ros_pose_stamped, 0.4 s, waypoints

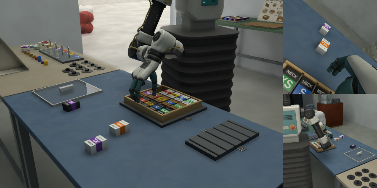R 328 -408 78, 1 0 -100, 35 -94 0, 70, tips 15 4 125, 23 89 125, 6 89 125, -10 41 58, -22 40 53. Base. Camera 1292 -729 499, -88 28 -38, 31 95 -2
pose: {position: {x: 0.3282, y: -0.4077, z: 0.0776}, orientation: {x: -0.984, y: -0.178, z: -0.003, w: 0.001}}
gripper: {position: 0.0704}
thumb: {thumb_x: 0.0146, thumb_y: 0.0037, thumb_z: 0.1246}
index: {index_x: 0.0235, index_y: 0.0890, index_z: 0.1254}
middle: {middle_x: 0.0061, middle_y: 0.0891, middle_z: 0.1254}
ring: {ring_x: -0.0100, ring_y: 0.0406, ring_z: 0.0581}
little: {little_x: -0.0217, little_y: 0.0397, little_z: 0.0526}
base: {forward: 0.0000, left: 0.0000, turn_left: 0.000}

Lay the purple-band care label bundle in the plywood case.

pose: {position: {x: 0.4300, y: -0.5343, z: 0.0810}, orientation: {x: -0.982, y: -0.191, z: -0.003, w: 0.002}}
gripper: {position: 0.0712}
thumb: {thumb_x: 0.0146, thumb_y: 0.0027, thumb_z: 0.1246}
index: {index_x: 0.0235, index_y: 0.0897, index_z: 0.1253}
middle: {middle_x: 0.0061, middle_y: 0.0900, middle_z: 0.1254}
ring: {ring_x: -0.0099, ring_y: 0.0402, ring_z: 0.0644}
little: {little_x: -0.0217, little_y: 0.0399, little_z: 0.0593}
base: {forward: 0.0002, left: 0.0000, turn_left: 0.000}
